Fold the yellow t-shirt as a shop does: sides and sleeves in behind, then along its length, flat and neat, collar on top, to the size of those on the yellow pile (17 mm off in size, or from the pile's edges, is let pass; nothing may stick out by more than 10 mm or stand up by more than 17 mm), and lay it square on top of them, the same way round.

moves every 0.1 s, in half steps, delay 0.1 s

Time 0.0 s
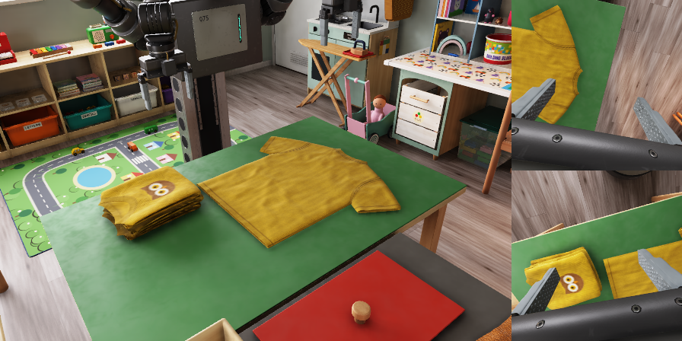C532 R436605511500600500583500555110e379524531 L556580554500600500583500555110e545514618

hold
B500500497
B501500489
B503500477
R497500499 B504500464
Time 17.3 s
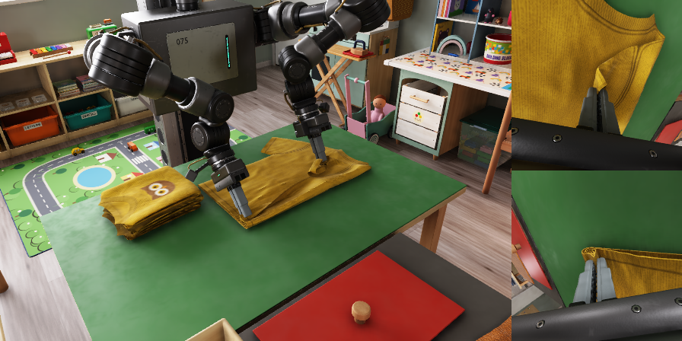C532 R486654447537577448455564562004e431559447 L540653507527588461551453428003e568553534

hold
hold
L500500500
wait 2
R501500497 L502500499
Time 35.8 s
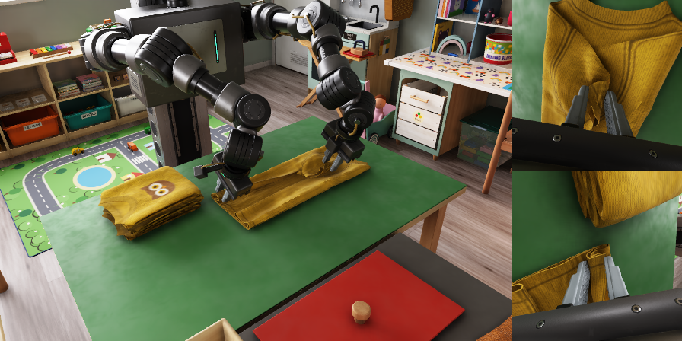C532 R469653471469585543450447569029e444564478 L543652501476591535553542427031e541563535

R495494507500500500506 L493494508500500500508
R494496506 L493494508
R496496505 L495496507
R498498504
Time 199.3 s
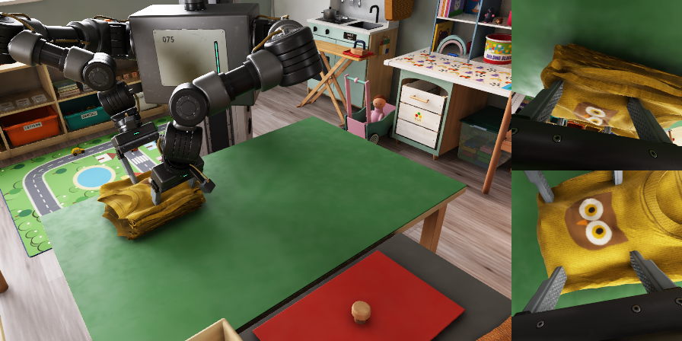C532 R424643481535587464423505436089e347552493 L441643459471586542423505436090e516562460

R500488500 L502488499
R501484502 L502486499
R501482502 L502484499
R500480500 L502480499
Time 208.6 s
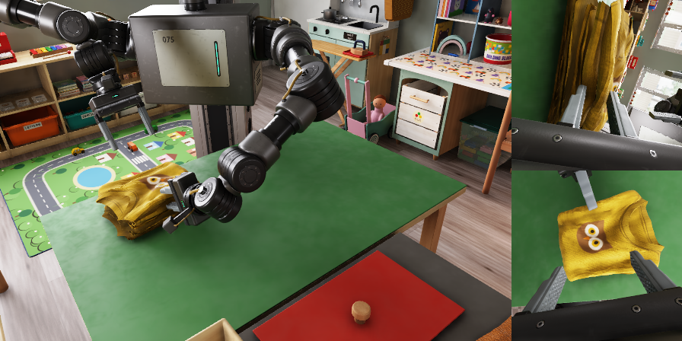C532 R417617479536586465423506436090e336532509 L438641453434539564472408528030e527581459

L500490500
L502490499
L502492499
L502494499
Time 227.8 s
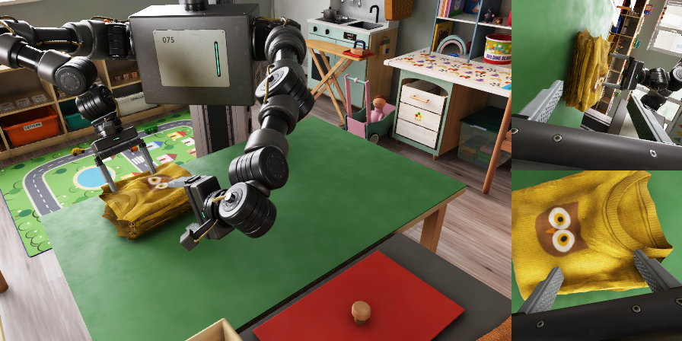C532 R414642473536586465423506436098e334554500 L454625422434539564472408527090e511583459

R505500504
R504500502500500500504
hold
hold
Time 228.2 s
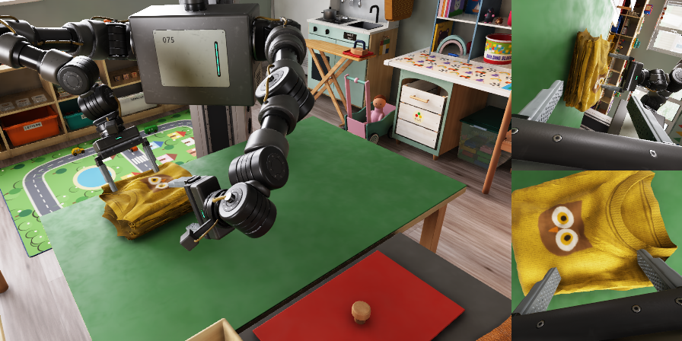C532 R415642473536586465423505436107e335554500 L454625422434539564472408527090e511583459

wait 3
R500496500
R500494500
R501490502
R501488502
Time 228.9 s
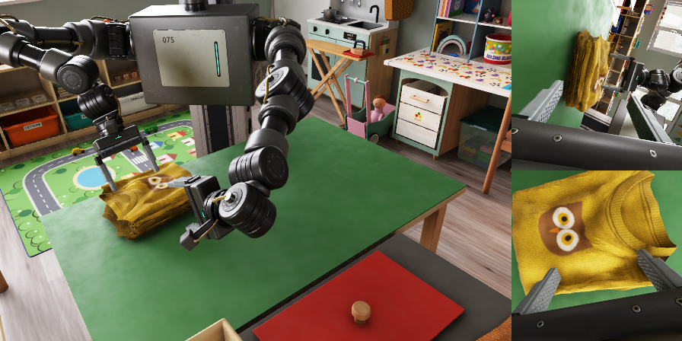C532 R415641473536586465423505436107e335554500 L454625422434539564472408527090e511583459

R501486502
R498484501
R498482501
R498480501
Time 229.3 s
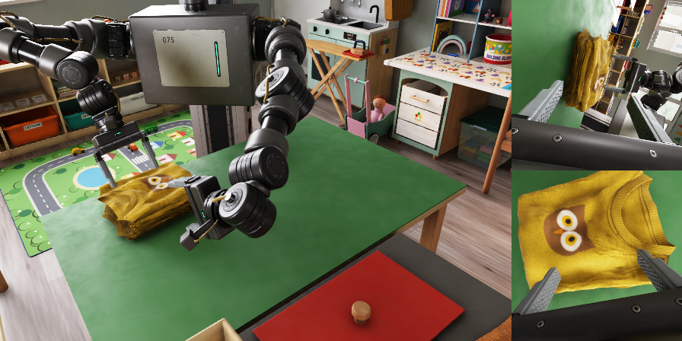C532 R415639473536586465423506436107e334552500 L454625422434539564472408527090e511583459

R499478503
R500476504
R500472504
R500472504
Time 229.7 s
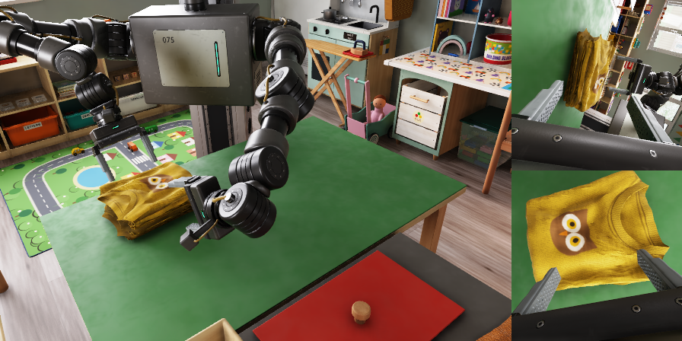C532 R415634474536586465423505436107e334548502 L454625422434539564472408527090e511583459

R499472505e504468511
R499472505e502468512
R499474505
R500478507
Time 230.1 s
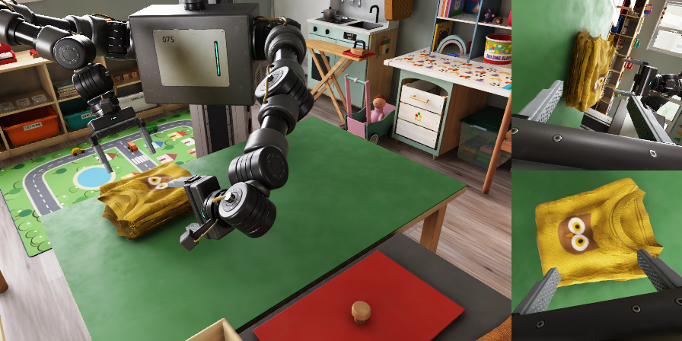C532 R415629475536586464423505436107e334542504 L454625422434539564472408527090e511583459

R500478507
R498478508
R498478508
R497480506
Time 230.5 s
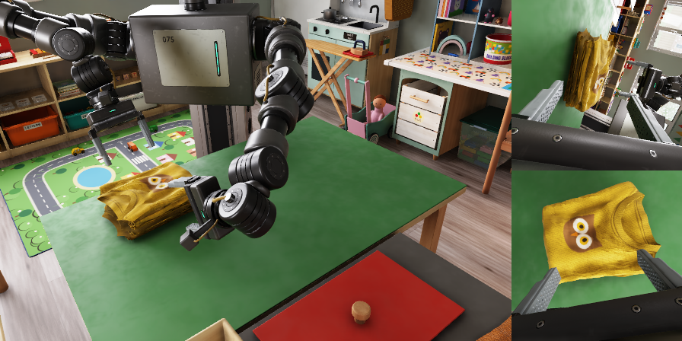C532 R414624476536586465423506436107e334539506 L454625422434539564472408527090e511583459

R499486505
R499492503
R501494502
hold
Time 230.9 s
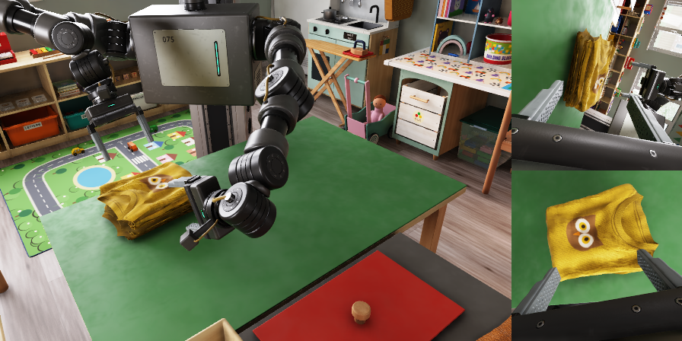C532 R414622477536586465423506436107e333536508 L454625422434539564472408527090e511583459

hold
hold
R499496503
R496492505
R494484510
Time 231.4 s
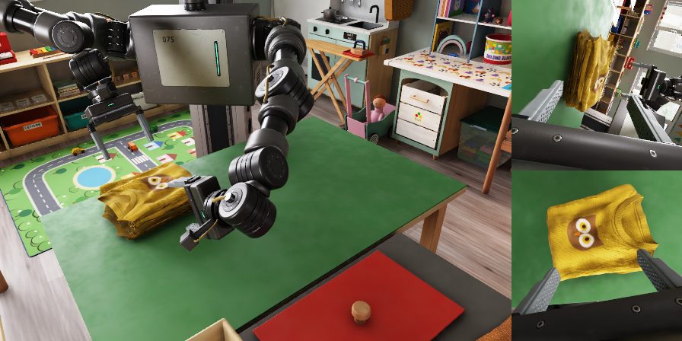C532 R414621478536586465423506436107e333536508 L454625422434539564472408527090e511583459

R492480514
R493476516
R490476515
R491476517499500503500
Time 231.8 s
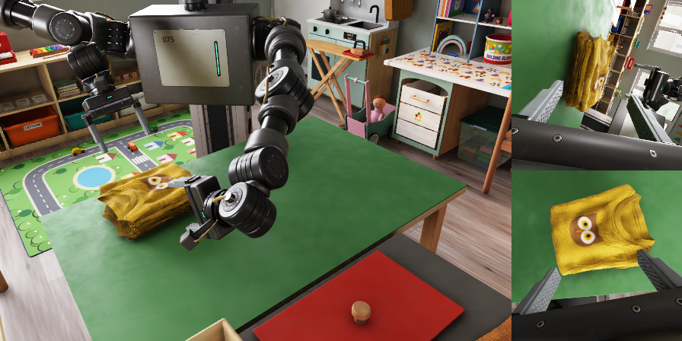C532 R413617480536586464423505436107e332533512 L454625422434539564472408527090e511583459

R489476518
R489476518
R487476517
R488476516
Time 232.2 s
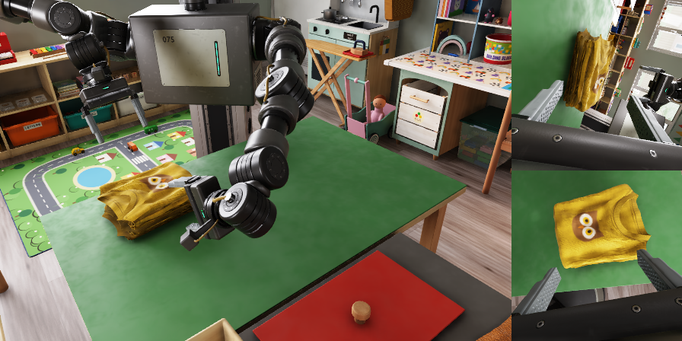C532 R410612483535587464423504436107e330529516 L454625422434539564472408527090e511583459

R489480518e491478528
R494484513e504460535
R494488510e513446539
R496492505e514458529
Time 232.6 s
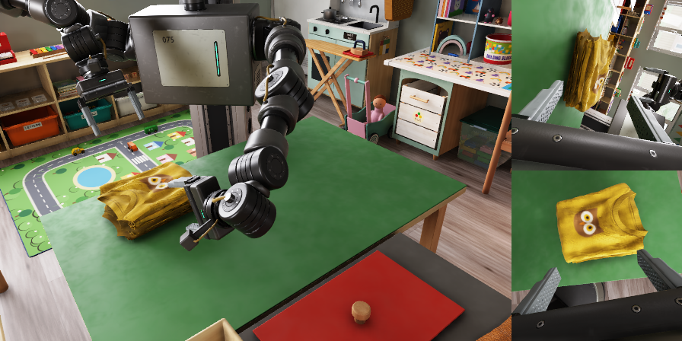C532 R408609486535587464423504436107e328525522 L454625422434539564472408527090e511583459

hold
hold
hold
hold
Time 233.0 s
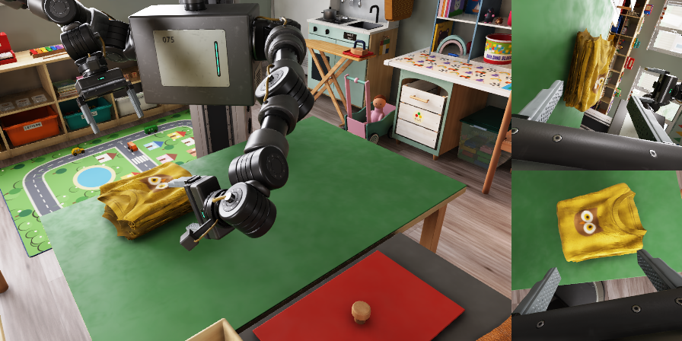C532 R408608487535587464423504436107e330519525 L454625422434539564472408527090e511583459

hold
hold
hold
hold
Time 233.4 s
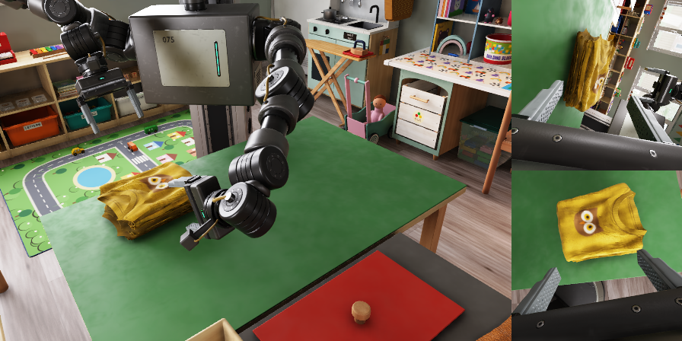C532 R408608487535587464423504436107e330519525 L454625422434539564472408527090e511583459

hold
hold
hold
hold
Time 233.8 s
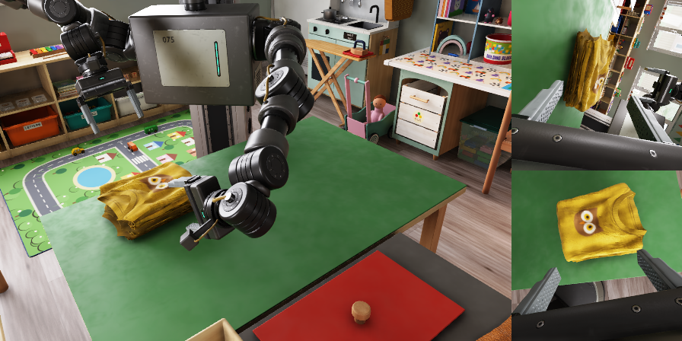C532 R408608487535587464423504436107e330520525 L454625422434539564472408527090e511583459

hold
hold
hold
hold
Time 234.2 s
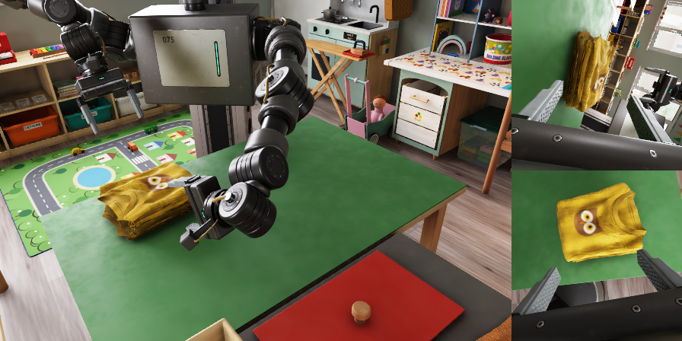C532 R408608487535587464423504436107e330520525 L454625422434539564472408527090e511583459

done
